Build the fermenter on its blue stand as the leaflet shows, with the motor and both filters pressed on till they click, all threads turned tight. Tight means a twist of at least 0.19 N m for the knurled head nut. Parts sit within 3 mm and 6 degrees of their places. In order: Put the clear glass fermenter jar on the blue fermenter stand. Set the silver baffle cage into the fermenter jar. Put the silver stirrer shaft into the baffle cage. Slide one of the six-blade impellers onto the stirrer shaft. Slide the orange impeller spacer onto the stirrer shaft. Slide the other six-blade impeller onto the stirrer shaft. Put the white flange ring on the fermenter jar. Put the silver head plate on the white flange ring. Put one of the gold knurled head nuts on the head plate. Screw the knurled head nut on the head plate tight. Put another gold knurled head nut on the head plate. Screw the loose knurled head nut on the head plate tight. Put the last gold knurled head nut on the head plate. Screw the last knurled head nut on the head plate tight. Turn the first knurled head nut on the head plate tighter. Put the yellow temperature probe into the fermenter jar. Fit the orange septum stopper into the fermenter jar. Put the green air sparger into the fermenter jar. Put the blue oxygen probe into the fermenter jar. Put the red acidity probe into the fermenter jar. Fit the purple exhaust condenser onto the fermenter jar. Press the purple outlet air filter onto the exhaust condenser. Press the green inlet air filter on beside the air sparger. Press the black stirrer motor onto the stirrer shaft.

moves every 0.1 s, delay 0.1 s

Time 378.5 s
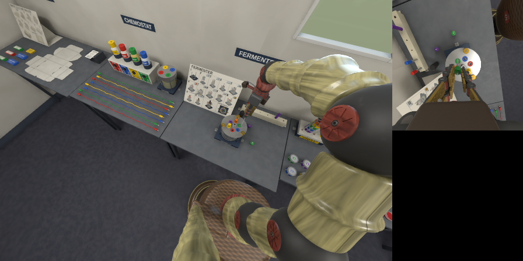C564 R569660353500600500434500425016e552537264

R497500501
R498500500
R499500500
R500501499
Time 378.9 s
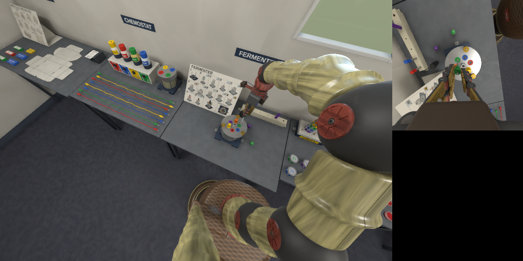C564 R568661354500600500434500425016e552537265

R500503499
R501504498
R501504498
hold
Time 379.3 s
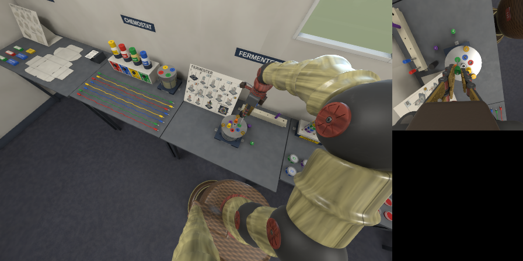C564 R568663354500600500434500425016e552538266

hold
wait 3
R500498498
hold
R500498498
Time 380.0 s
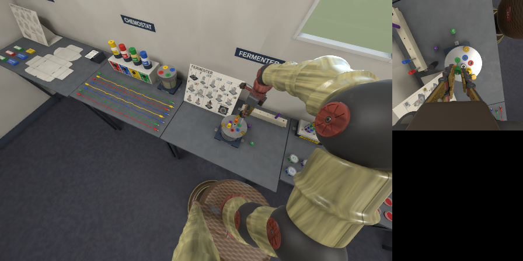C564 R568663354500600500434500425016e552538266

hold
hold
R501509498
R501521498500500501500
R502529498
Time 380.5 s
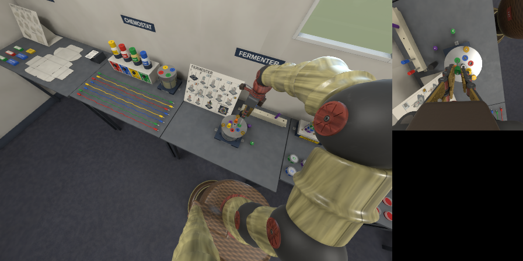C564 R568666354500600500434500425016e552539267

R502530498501500502500
R502531496
R502529496502500501500
R501524497
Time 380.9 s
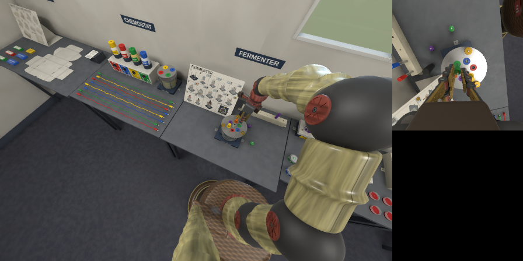C564 R568680353498600501434499425016e554543273

R501518498
R501513498
R500510498
R500505499
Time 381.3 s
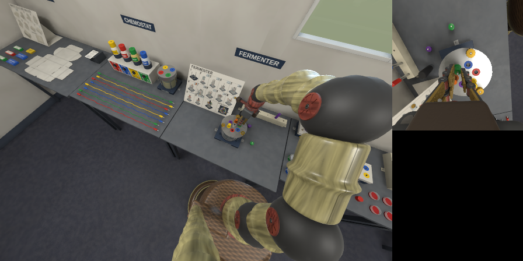C564 R569688353498600502434500425016e555546277

hold
hold
R500499498500500500510
R500499498500500500506
hold
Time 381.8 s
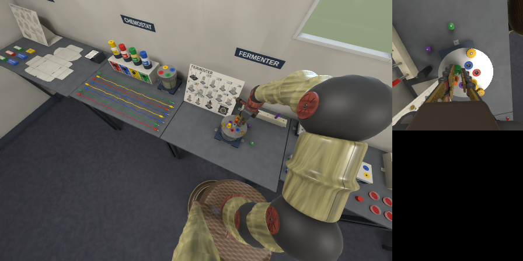C564 R569689353498600502434500424016e555547278

hold
hold
hold
R501491499
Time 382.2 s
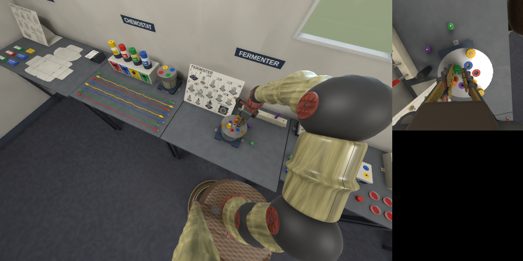C564 R568689353498600501434500424022e555547278

R502479500499500499500
R506472505499494498512
R514475515499484498500
R523485526499475499500
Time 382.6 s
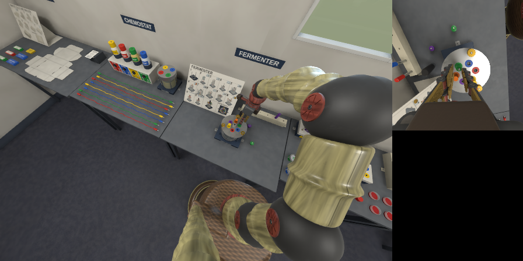C564 R570681355500600500439500420022e555545276

R530496535499468500500
R533504538500463500500
R533507537501462500500
R532507536501462500500
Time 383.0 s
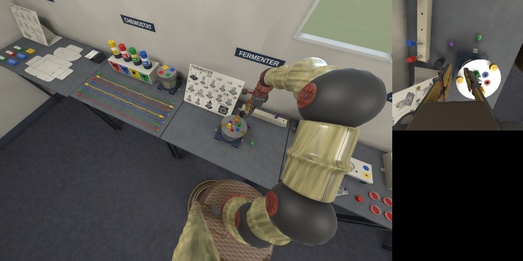C564 R583680369500600499484499401034e560550285

R532506536501462500500
R533507537501463500500
R533508538501463500500
R532508537501463500500
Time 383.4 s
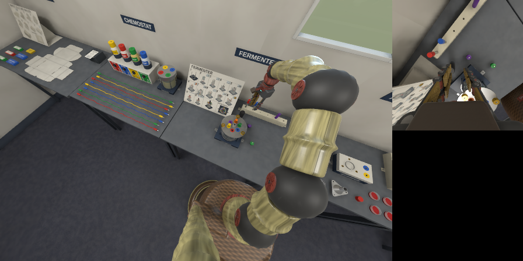C564 R598684388500600499544499410034e569564301

R531507536501464500500
R526505529501470499500
R518503519501478499500
R510500510502487500500
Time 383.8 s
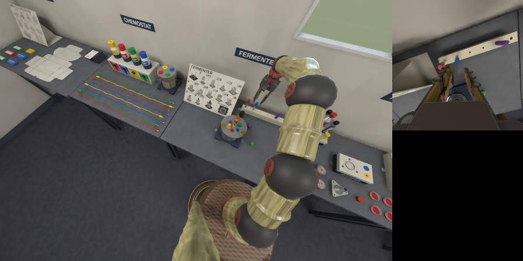C565 R608688399500600499576499435034e574574308

R504498503
hold
R500498499
hold
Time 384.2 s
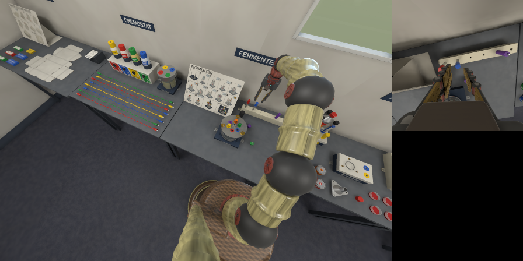C565 R610688401500600500581500441034e576576310

hold
hold
hold
R501507498
R502516498
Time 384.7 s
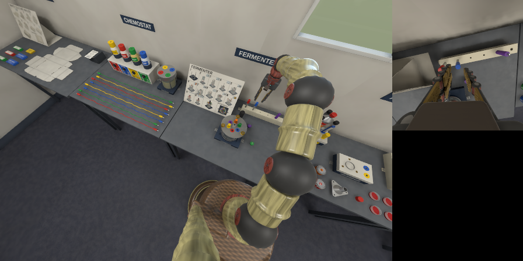C565 R610688402500600500581500441034e576577310

R502519498
R501515499500500499500
R500512499
R500511498500500500500
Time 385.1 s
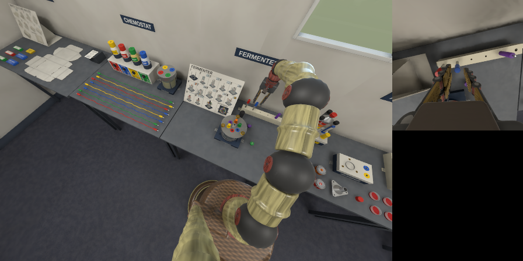C565 R611695401500600500581500441034e577580312

R500506498
hold
hold
R501498498500500500477
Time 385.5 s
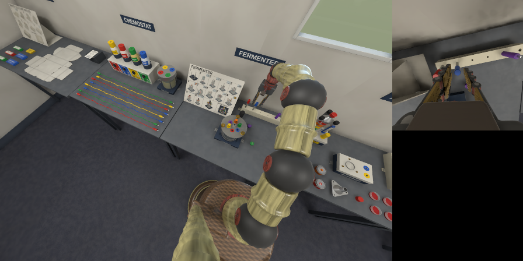C565 R610699401500600500581500441034e577582313

hold
R501499499
hold
hold
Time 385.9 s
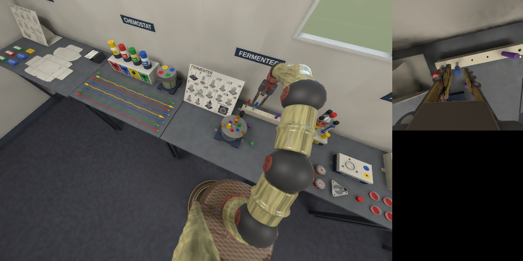C565 R611699402500600499581499441034e577582313

hold
hold
hold
hold
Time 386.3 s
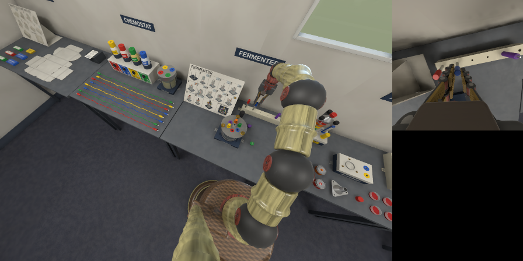C565 R611699402500600499581499441016e577582313

R500498498500500500494
hold
hold
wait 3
R500486499
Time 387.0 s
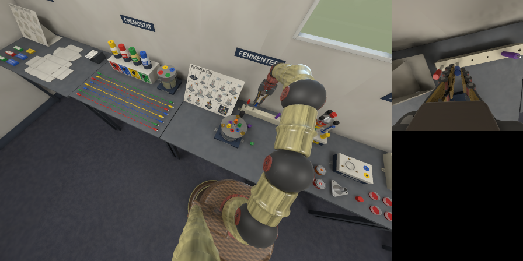C565 R610699401500600499581499441016e577582313

R500472499
R499456497
R496451492500498500500
R487454482500491500500
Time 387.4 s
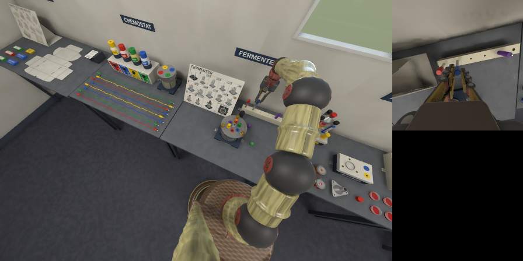C565 R610689401500600500581499441016e576577310

R478463470500483500500
R472469463500479500500
R471471461499478501500
R470473461498478501500
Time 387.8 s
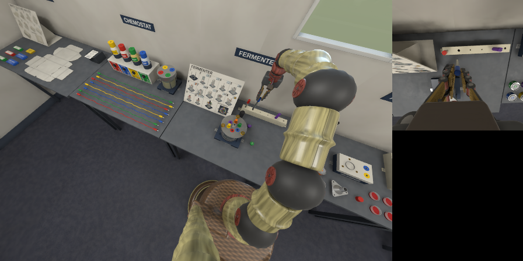C565 R602673391501600501591499459016e569561299

R471474461499478501500
R471474461499478501500
R470473460499478501500
R470472461499478500500
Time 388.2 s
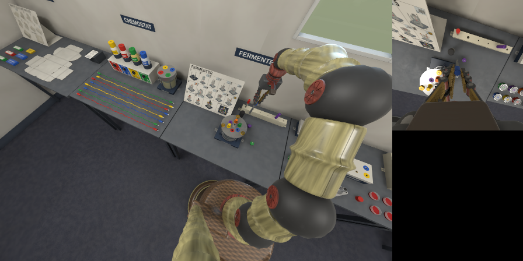C564 R589662375501600501600499490016e562547283

R470473461499478500500
R470475460499478501500
R470480460499478501500
R471495462499479501500
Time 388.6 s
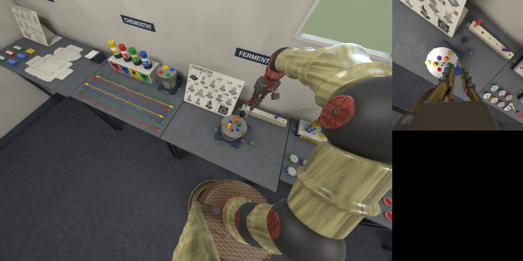C564 R576651359501600501597499522016e554537266

R474510466499481500500
R483520477499487500500
R493521489499494501500
R499518497
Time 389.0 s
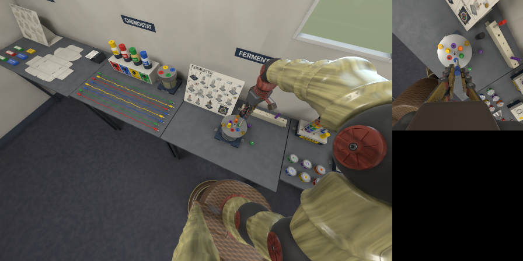C564 R566654347501600501588498547016e550534256

R501513498
R500505498
R500500497
hold
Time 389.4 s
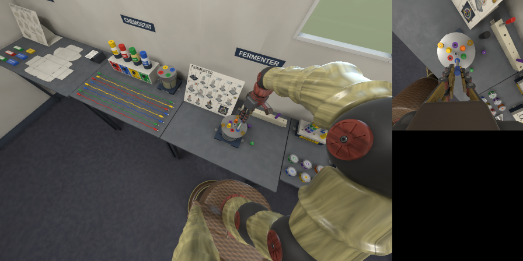C564 R565660346500600500588500548016e550535258

hold
hold
hold
hold
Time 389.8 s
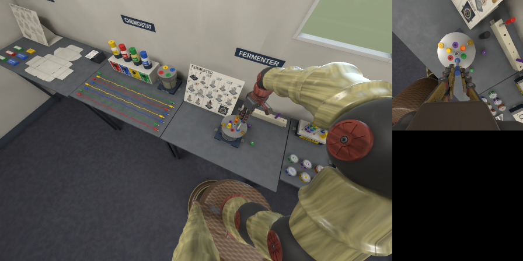C564 R565660346500600500588500548016e550535259

R501498499
hold
hold
R500498499
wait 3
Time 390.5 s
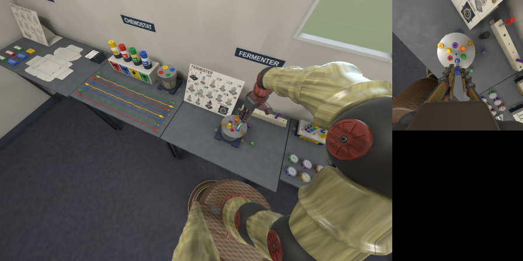C564 R565660346500600500588500548016e550535259

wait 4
R501499498
hold
R502500497
R502500497
R502501497
